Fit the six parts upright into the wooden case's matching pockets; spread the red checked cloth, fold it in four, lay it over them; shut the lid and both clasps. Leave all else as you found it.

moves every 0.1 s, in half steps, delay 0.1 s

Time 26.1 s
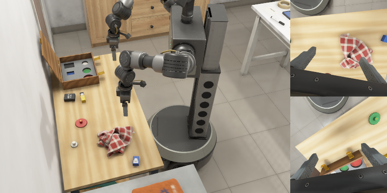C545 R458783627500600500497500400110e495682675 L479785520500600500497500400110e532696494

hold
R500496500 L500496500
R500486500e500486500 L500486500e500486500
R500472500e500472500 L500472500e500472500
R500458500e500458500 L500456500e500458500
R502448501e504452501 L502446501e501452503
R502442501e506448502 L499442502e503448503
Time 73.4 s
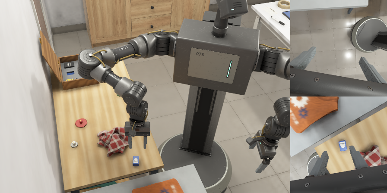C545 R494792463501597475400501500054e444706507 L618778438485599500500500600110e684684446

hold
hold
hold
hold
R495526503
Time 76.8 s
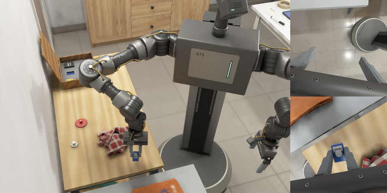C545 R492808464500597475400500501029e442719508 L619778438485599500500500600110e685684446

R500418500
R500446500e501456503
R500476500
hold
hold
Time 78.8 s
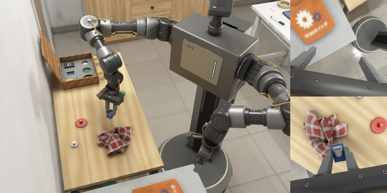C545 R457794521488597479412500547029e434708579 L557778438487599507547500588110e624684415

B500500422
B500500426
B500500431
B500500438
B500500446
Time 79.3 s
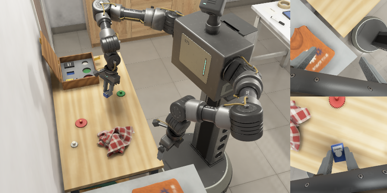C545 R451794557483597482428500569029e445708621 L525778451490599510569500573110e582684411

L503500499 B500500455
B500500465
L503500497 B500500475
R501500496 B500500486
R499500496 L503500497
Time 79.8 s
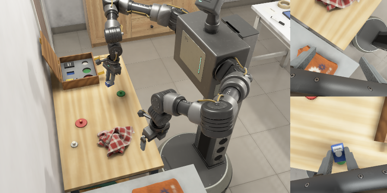C545 R452794576481597485438500578029e456708642 L511778460491599512578500562110e559684414

hold
R501498498 L503500499
hold
hold
hold
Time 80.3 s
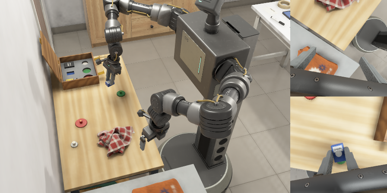C545 R452794576480597485438500579029e456708643 L511778460491599512578500562110e558684414

R465502524500506500500
R430504549500512500500
R407506567500516500500
R407506569500514500500
R405506566500514500500
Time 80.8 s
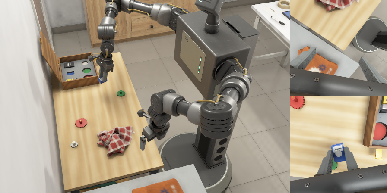C545 R439795585480597487444500583029e459709650 L511778460491599512578500562110e559684414

R406504564499516502500
R408504563499516502500e510498520
R408504563499514502500
R408504565499514502500
R408504565499516502500
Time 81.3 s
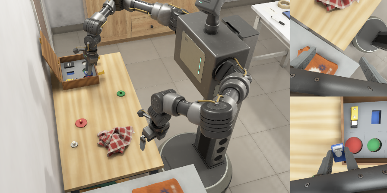C545 R416797601478597489455500589029e462710657 L511778460491599512578500562110e559685414

R408504565502516501500
R407504562502516501500
R407506562502516501500
R409508561499516502500
R425516552499512502500
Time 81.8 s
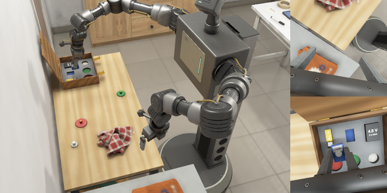C545 R393798617477597492467500594029e460712653 L511778460491599512578500562110e559685414

R448522538501508503500
R473518519
hold
hold
R501498498
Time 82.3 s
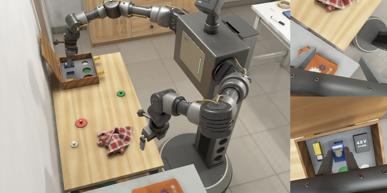C545 R384801624476597493472500596029e457716646 L511778460491599512578500562110e559685414

hold
hold
hold
R501528498
R501554498
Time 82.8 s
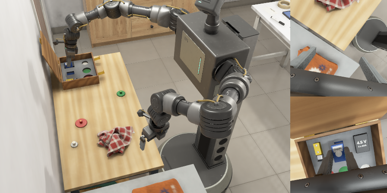C545 R384802624476597493472500596029e457716646 L511778460491599512578500562110e559685414

R500564500
R499552502498500499500
R499540502
R503530499
R501524498
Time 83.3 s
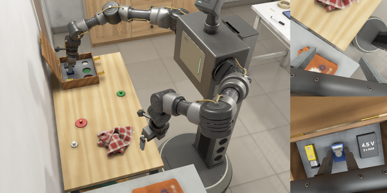C545 R384815624477597493472501596029e456723643 L511778460491599512578500562110e559685414

R500522500
R500514500
hold
R502500501
hold
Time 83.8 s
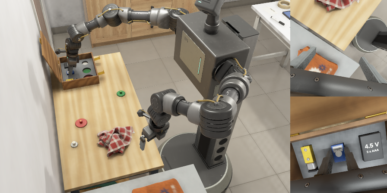C545 R384818624476597493472500596029e456726642 L511778460491599512578500562110e559685414

hold
hold
R500500500500500500511
hold
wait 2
R500494500
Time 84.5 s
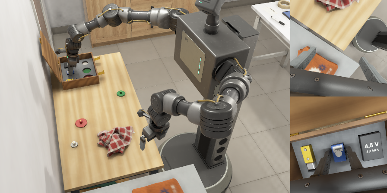C545 R384818624476597493472500596040e456726642 L511778460491599512578500562110e559685414

R505464497
R513432494
R534420486
R556428476e518444554 Le498500499
R576450466
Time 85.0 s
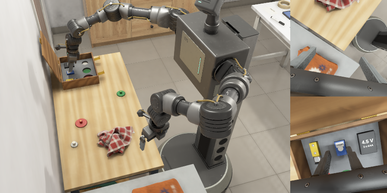C545 R387808623476597493472500596040e458719648 L511778460491599512578500562110e559685414

R591468458
R601488453
R604494451
R604500451
R601500453
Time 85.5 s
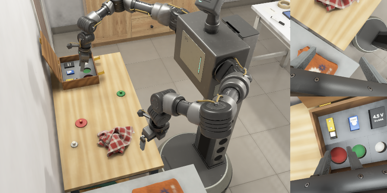C545 R408800612476597493472500596040e463713660 L511778460491599512578500562110e559685414

R604502451
R602502451
R604502451e491494482
R601502453
R601500453
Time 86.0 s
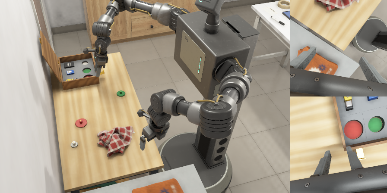C545 R433800600476597493472500596040e464713661 L511778460491599512578500562110e559685414

R604502451501498498500e473486441
R604502451e468478423
R599504452e467472407
R582512461e472480411
R559520473e479494422
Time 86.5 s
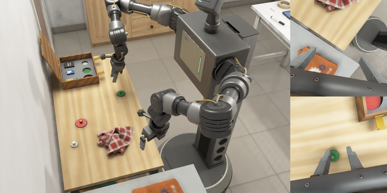C545 R458801588476597493471500596040e457709646 L511778460491599512578500562110e558685414

R531516487
R514508496
hold
R502500501500500500500
R500500500
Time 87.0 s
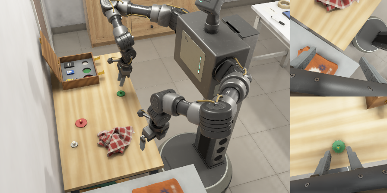C545 R466804585476597493471500596040e454709636 L511778460491599512578500562110e558684414

hold
hold
R499530496
R499558491
R501572492
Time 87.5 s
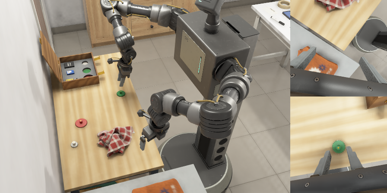C545 R466805584476597493471500596040e454710636 L511778460491599512578500562110e558684414

R499566496
R500554500
R499540502
R500522500
hold
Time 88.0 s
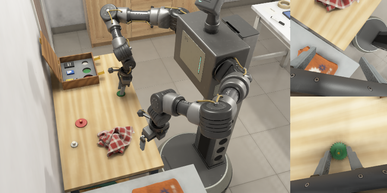C545 R466820583476597493471500596040e454723635 L511778460491599512578500562110e558684414

hold
R502498501500500500460
hold
hold
R500500500
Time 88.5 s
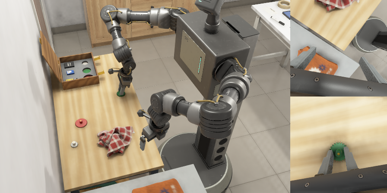C545 R466821583476597493471500596020e454724635 L511778460491599512578500562110e558684414

hold
hold
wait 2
R497466501
R494432504e499438504
R483412513
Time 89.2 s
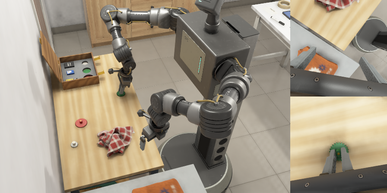C545 R466820584476597493471500596014e454723635 L511778460491599512578500562110e558685414

R471418524
R451432541
R434448555
R420468565
R415484569
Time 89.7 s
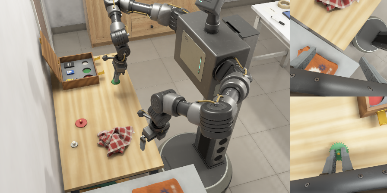C545 R457801591476597493471500596014e458708649 L511778460491599512578500562110e558684414

R414494571e540500578
R415498569
R415498569
R414500571
R412500573
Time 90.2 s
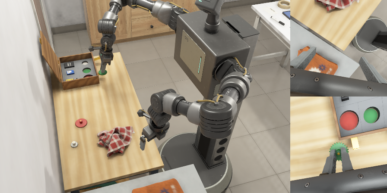C545 R436799608477597493471500596014e468708667 L511778460491599512578500562110e558684414

R414500571
R415500569
R418502566e499498497
R432512556502502501500
R449518540
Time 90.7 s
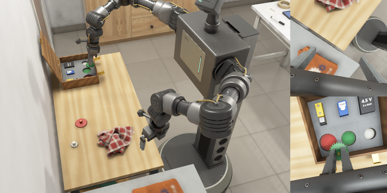C545 R415799626477597493471500596014e471710671 L511778460491599512578500562110e558684414

R474516521
R491506508499500502500
hold
hold
hold
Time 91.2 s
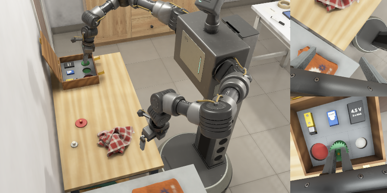C545 R408802631476597493472500596014e470711670 L511778460491599512578500562110e558685414

hold
R500528500
R501552498
R501562498
R499550497500500500500
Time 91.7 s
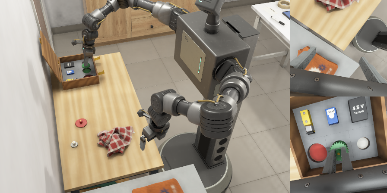C545 R408808631476597493472500596014e469713669 L511778460491599512578500562110e558685414

R500538500
R502530501
R502526501
R500522500
R500514500
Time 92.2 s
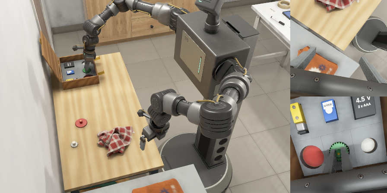C545 R408817631476597493472500596014e468718667 L511778460491599512578500562110e558685414

hold
hold
hold
R500500500500500500512
hold
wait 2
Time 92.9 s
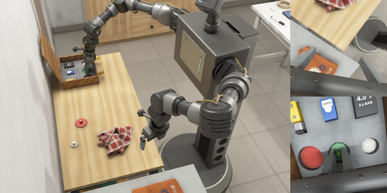C545 R408819631476597493472500596024e467719667 L511778460491599512578500562110e558685414

R501480496
R501444492
R502420473
R505420451
R507438425501500498514e479466466
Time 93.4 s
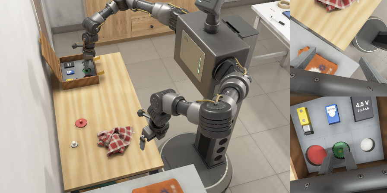C545 R408810629476597493472500596026e468715668 L511778461491599512578500562110e558685414

R508460402e469474446
R508480389e463482432
R509492385500500500500e462494423
R508496383e464494417
R511500386
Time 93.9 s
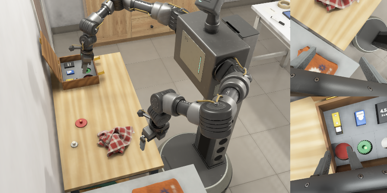C545 R410800606477597493472500596040e461709655 L511778460491599512578500562110e558684414

R509500385
R510498383
R510500383
R509500385
R509500387
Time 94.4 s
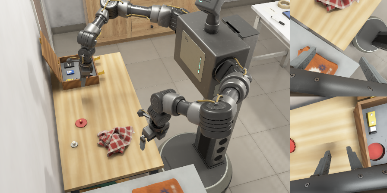C545 R412800577477597493472500596040e453710632 L511778460491599512578500562110e558685414

R509500385
R511500386e500498389
R510500383e506500389
R508498383499498502500
R509502385
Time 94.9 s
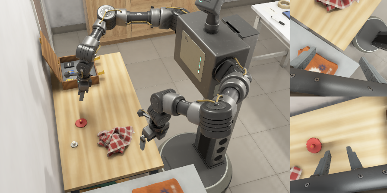C545 R414801549477597493472500596040e452710606 L511778460491599512578500562110e558684414

R508506396
R507516420
R506518449
R503512478
hold
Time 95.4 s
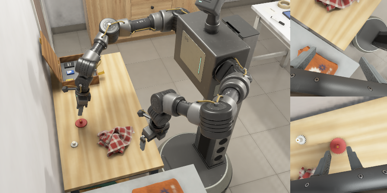C545 R416803526477597493471500596040e457715583 L511778460491599512578500562110e558685414

R499500502
hold
hold
R499530497
R497558497
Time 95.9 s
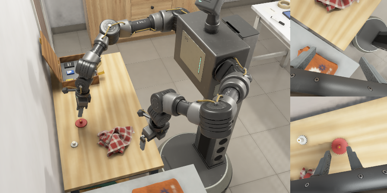C545 R415804526476597493471500596040e457715582 L511778460491599512578500562110e558685414

R498574499
R496566499
R499554502
R502540501
R502522501
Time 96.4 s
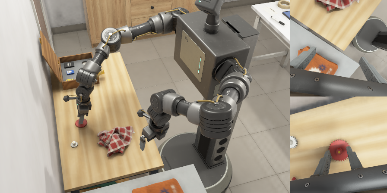C545 R415818525476597493471500596040e459726579 L511778460491599512578500562110e558685414

R500508500
hold
R500500500500500500460
hold
hold
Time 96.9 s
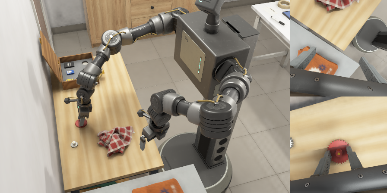C545 R415821525476597493471500596040e459728578 L511778460491599512578500562110e558685414

hold
hold
hold
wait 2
R499464504
R499428508
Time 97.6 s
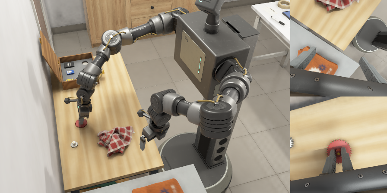C545 R415821525476597493471500596015e459728578 L511778460491599512578500562110e558685414

R499408523
R501418542
R500432567
R497448587e477452591
R498470604e480462607
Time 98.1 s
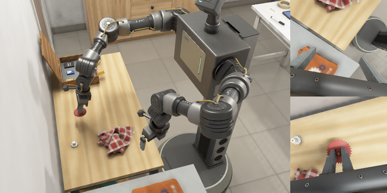C545 R415803533476597493471500596015e455715590 L511778460491599512578500562110e559685414

R498486611
R499498615
R498498613
R497500615
R497500615
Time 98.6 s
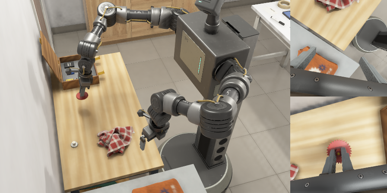C545 R415799559476597492471500596015e452709617 L511778460491599512578500562110e559685414

R498500613
R498500613
R498500611
R498500613500502500500e528494589
R498500613
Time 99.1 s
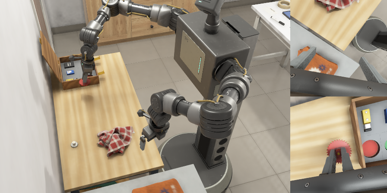C545 R414799587476597493471500596015e456709643 L511778460491599512578500562110e559685414

R499502609
R500512590
R498520566
R499516537
R500508513502500501500
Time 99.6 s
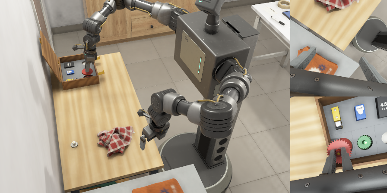C545 R414801611476597492472501596015e464710661 L511778461491599512578500562110e559685414

R500500500
hold
hold
hold
R500528500
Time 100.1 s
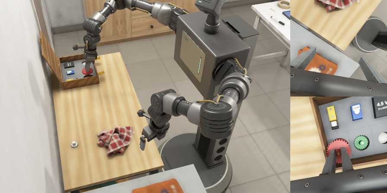C545 R414802613476597493472500596015e465711662 L511778460491599512578500562110e559685414

R501554498501500498500
R503564499
R500552500
R499540502
R500530500
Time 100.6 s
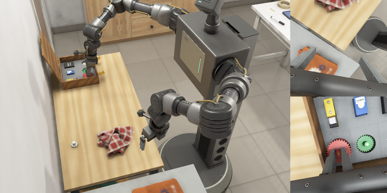C545 R414813612477597494472500596015e463716660 L511778460491599512578500562110e559685414

R502524501
R502522501
R500514500
hold
hold
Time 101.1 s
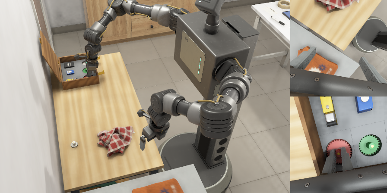C545 R414819612477597493472500596015e463719659 L511778460491599512578500562110e559685414

R502500501498500499511
hold
R500500500500500500500
hold
R501494498
